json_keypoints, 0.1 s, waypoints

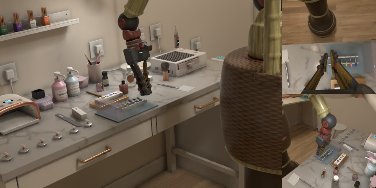R 545 -12 61, -26 6 -96, 24 97 -1, 10. Camera -447 1439 676, 54 -77 -34, -83 -55 -7
{"arm": {"points": [576.1, -18.8, 176.5, 541.5, -26.5, 60.8, 548.7, 2.8, 60.7]}}

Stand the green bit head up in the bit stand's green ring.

{"arm": {"points": [634.5, -27.6, 167.8, 573.7, -28.0, 63.2, 581.0, 1.3, 63.3]}}
